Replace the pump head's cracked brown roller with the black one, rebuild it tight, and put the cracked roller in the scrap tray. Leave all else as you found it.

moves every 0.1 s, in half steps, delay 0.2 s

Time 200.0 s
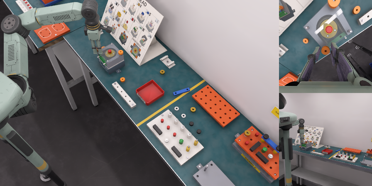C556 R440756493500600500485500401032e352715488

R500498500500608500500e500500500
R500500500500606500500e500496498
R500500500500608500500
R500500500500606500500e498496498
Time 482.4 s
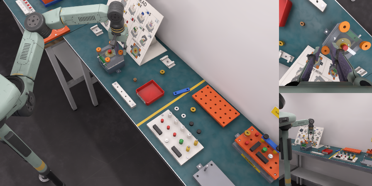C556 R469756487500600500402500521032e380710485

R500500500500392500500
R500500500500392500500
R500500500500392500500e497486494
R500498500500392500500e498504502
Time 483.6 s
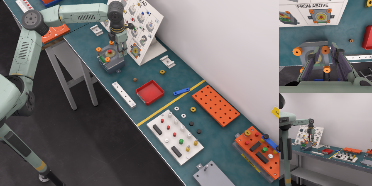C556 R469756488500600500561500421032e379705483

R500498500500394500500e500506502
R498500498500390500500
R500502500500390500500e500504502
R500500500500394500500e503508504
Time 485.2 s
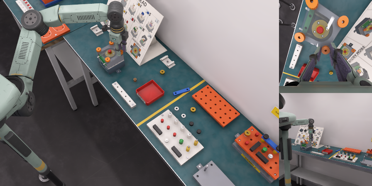C556 R469756487500600500543500590024e379705483

hold
R500500502500508500500
R500500502500546500500
R500500502500586500500
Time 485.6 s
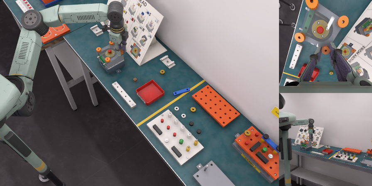C556 R469756487500600500544500590023e379705483

R500500500500606500500
R500500500500610500500
R500500500500608500500
R500500500500608500500e508528509
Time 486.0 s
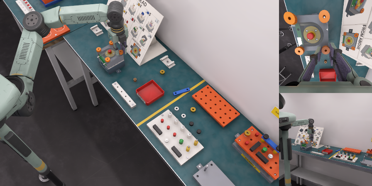C556 R469756487500600500589500546023e379708485

R500500500500608500500
R500500500500608500500
R502500500500608500500
R502500500500606500500
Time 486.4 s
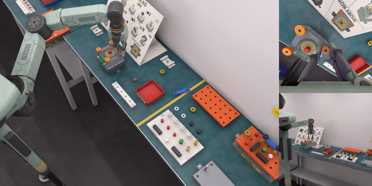C556 R469756488500600500594500466023e380713486

R500500498500608500500e500494498
R500500498500608500500
R500500498500606500500
R500500498500608500500e500498500
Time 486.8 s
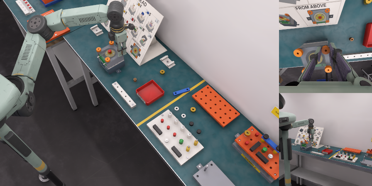C556 R469756488500600500539500408023e381715487

R500500498500608500500e495486497
R500500498500606500500
R500500498500606500500
R500500498500606500500e498494498
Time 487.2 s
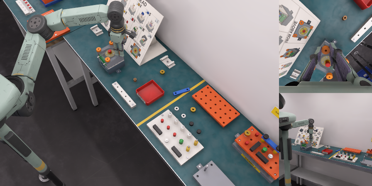C556 R469756488500600500459500409023e381715487

R498500498500606500500
R498500498500608500500
R498500498500606500500
R498500498500608500500e496490499
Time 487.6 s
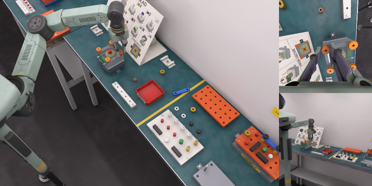C556 R469756488500600500406500467023e381715487

R498500498500608500500
R498500500500606500500
R498500500500608500500
R498500500500602500500
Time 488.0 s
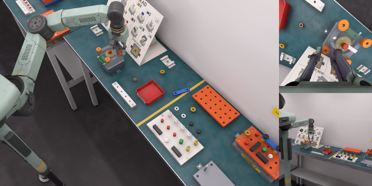C556 R469756488500600500411500546023e381715487

R498500500500560500500
R498500500500520500500
hold
hold
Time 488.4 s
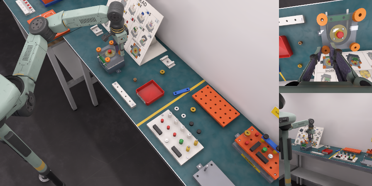C556 R469756487500600500452500588023e382718488

R498500500498498500510
R498500500498498500509
hold
hold
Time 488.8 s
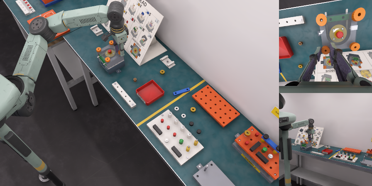C556 R469756487500600500452500588027e382719488

R500500500500492500500e498492498
R500500500500454500500e491462491
R500500502500414500500
R500498500500398500500e494466491
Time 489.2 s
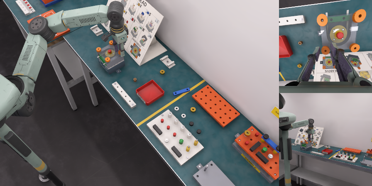C556 R469757487500600499446500584032e382718487

R502500500500394500500
R500500500500394500500e497490496
R500500500500394500500
R500500500500392500500
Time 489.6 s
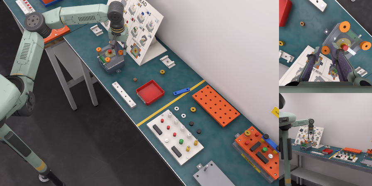C556 R469756488500600500402500522032e380710485

R500498500500394500500
R500500500500394500500
R500500500500390500500e497484494
R500500500500392500500e500504502
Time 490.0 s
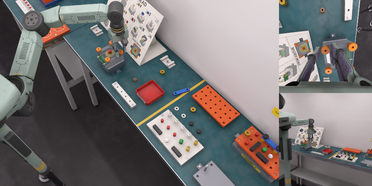C556 R469756487500600500417500444032e380707484

R500500500500392500500e501510504
R500500500500394500500
R500500500500394500500e500498500
R500500500500394500500e500504502
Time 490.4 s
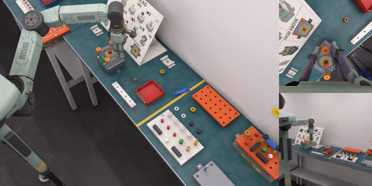C556 R469757487500600500486500401032e380706484

R500502500500394500500
R500500500500394500500e500502500
R498498500500392500500e500504502
R500500502500392500500e500498500
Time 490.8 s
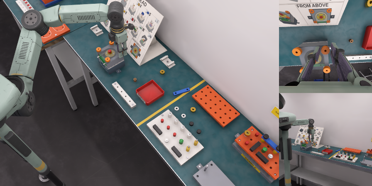C556 R469757488500600500562500421032e379705483

R500500500500394500500e502504502
R500500498500392500500
R500500500500394500500e500500500
R500498500500394500500e503506504
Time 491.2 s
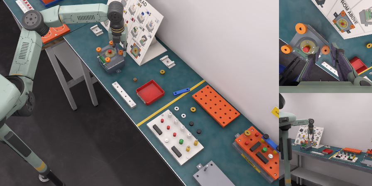C556 R469757487500600500600500492032e379705484

R500502500500394500500
R500502500500392500500e499486494
R500498500500398500500e502502500
R500500500498438500500
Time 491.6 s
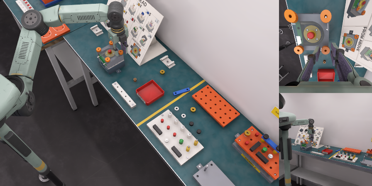C556 R469757488500600500574500567032e379705483

hold
R500500500500498500500
hold
R500500500500500500482
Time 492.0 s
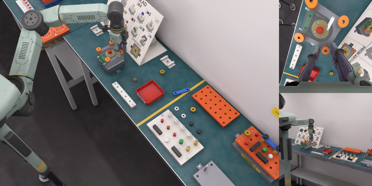C556 R469757487500600500544500590032e379705483

hold
hold
hold
hold
hold
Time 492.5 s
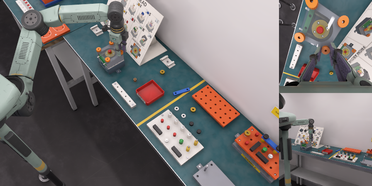C556 R469757487500600500543500590024e379705483

R500500500500508500500
R500500500500546500500
R500500500500586500500
R500500500500604500500
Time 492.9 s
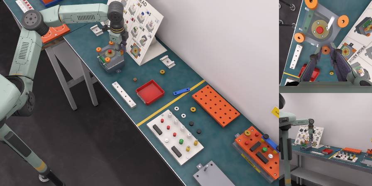C556 R469757487500600500546500589023e379705483

R500500500500608500500
R500500500500608500500
R500500500500608500500e504530510
R500500500500606498500
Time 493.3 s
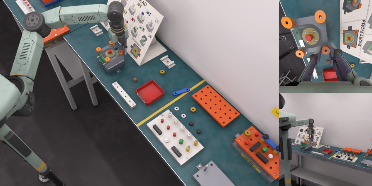C556 R469757488500600500593500536023e380709485

R500500500500606498500
R500500500500610498500
R500500500500610500500
R500500500500606500500e498492498
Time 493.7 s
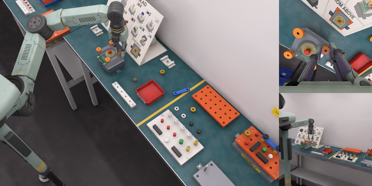C556 R469757488500600500590500457023e381715487

R500500498500606500500
R500500498498606500500
R500500498498606500500e500502500
R500500498498606500500e495488497
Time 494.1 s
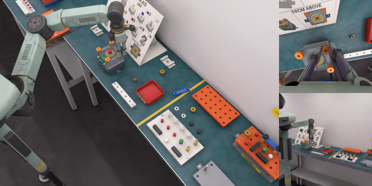C556 R469757488500600500529501404023e381715487

R500500498498608500500
R500500498498608500500
R500500498498606500500e500502500
R498500498498608500500e498492498
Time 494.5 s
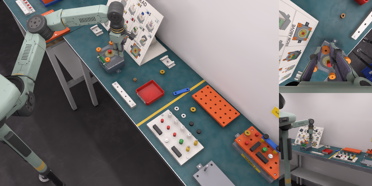C556 R469757488500600500450500413023e381715487

R498500498498610500500
R498500498500608500500
R498500498500608500500e500492498
R498500500500606502500
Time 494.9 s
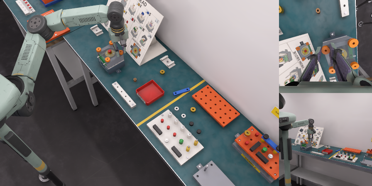C556 R469757488500600500403500477023e381716487

R498500500500608502500
R500500502500612500500
R500500502500606500500
R500500502500566500500
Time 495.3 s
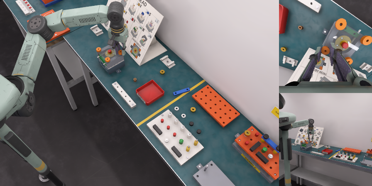C556 R469757487500600500416500554024e381716487

R500500500500526500500
hold
hold
R498500500500502500513
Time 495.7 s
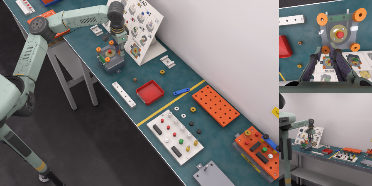C556 R469757488500600500451500587023e382718487

hold
hold
hold
hold
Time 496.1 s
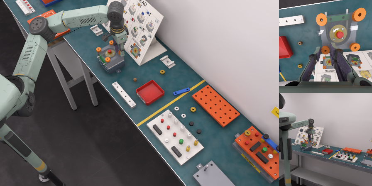C556 R469757488500600500452500587031e382718488

hold
R500490500
R500474500
R507458491
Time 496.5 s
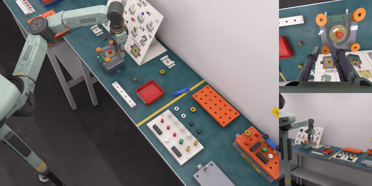C556 R469757488500600500452500588036e382718488

R518448473
R532456450
R545480430
R554504418
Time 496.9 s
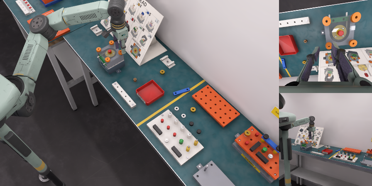C556 R472747484500600500452500588036e385714486

R556522418
R546544432
R531570452
R516582473
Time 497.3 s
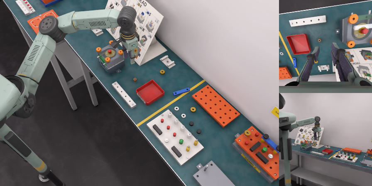C556 R484749466500600500452500588036e397712481

R507576491
R502560498
R500542500
R500522500
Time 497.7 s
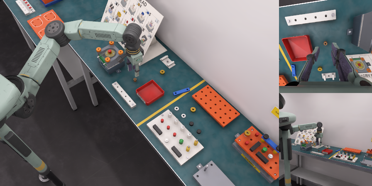C556 R487766461500600500452500588036e401720482

R498510500
hold
hold
hold
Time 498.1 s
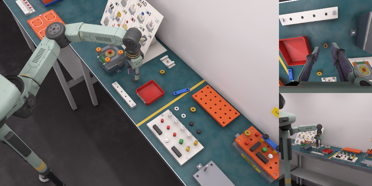C556 R487770461500600500452500588036e400723483

hold
R502514502500502500494
R502528502
R500536500500500500500
R500534500
R500528500
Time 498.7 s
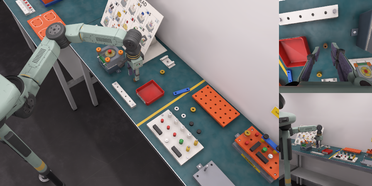C556 R487773461500600500453500588032e400724483

R500520500
hold
hold
R500500500
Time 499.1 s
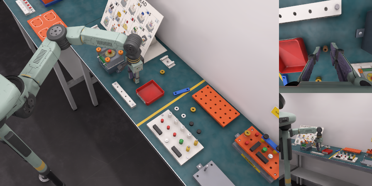C556 R487780461500600500452500588030e400727484

hold
R500500500500500500482
hold
hold
hold
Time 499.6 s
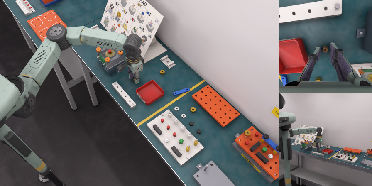C556 R487780461500600500452500588026e400727484

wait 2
R500498500
R500482500
R500462500
R503436495
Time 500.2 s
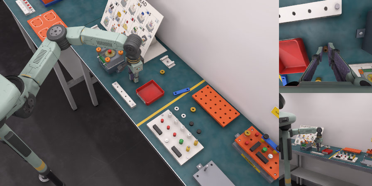C556 R487780461500600500452500588014e400727484

R510420488
R527422469
R545442450
R560466434
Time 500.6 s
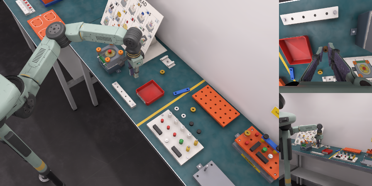C556 R488767460500600500452500588014e401721482

R563490429
R557508436
R543518451
R522524474
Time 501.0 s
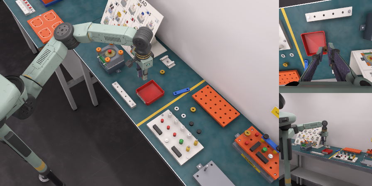C556 R500758447500600500452500588014e415716473

R509524491
R502516500
R500506502
hold
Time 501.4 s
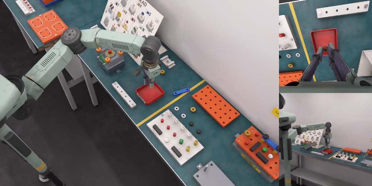C556 R506763440500600500452500588014e422718468

hold
hold
R497514496
R497528494
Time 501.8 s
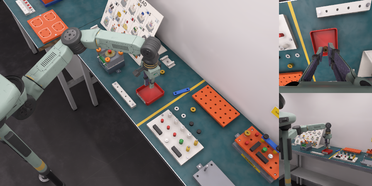C556 R506764440500600500452500588014e421718469

R497542494
R497550494
R498546498
R500536500
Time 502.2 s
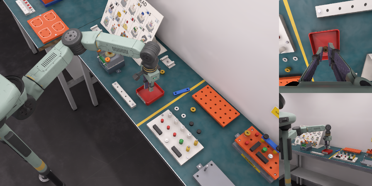C556 R505771439500600500452500588014e421721470

R500524500
R500516500
R500508500
hold
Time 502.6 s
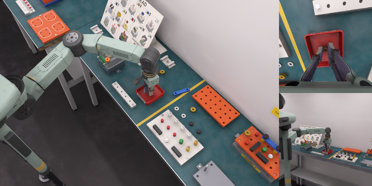C556 R505778439500600500452500588014e421725471

hold
R500500500500500500530
hold
hold
hold
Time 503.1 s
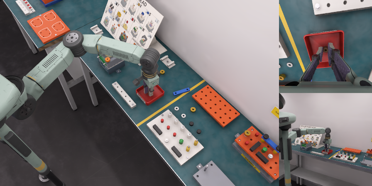C556 R505779439500600500452500588014e421726471

hold
hold
hold
hold
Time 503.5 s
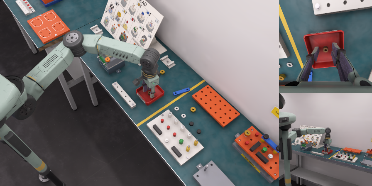C556 R505779439500600500452500588043e421726471

R500498500
R500486500
R500468500
R500446498
R498430498
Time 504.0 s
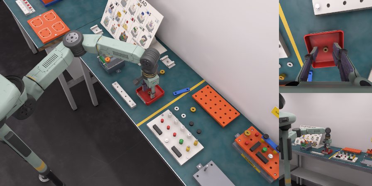C556 R505778439500600500452500588044e421725471

R491422493
R482418487
R473418482
R468426479
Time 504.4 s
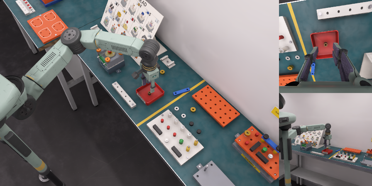C556 R504764438500600500452500588044e421718469

R470438478
R475452482
R482466487
R489476492
